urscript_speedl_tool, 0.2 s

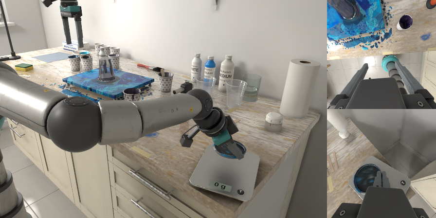R 208 417 588, 58 77 27, 12 24 -96, 2. L -352 209 1038, 0 100 0, 73 0 -68, 80. Camera 510, 0 43 90, 100 -1 0

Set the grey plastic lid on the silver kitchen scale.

speedl(in_tool([-0.058, 0.036, 0.078, 0.03, 0.03, 0.03]), a=5) # right
rq_move(255) # right
speedl(in_tool([0.000, 0.000, 0.000, 0.00, 0.00, 0.00]), a=5) # left
rq_move(0) # left
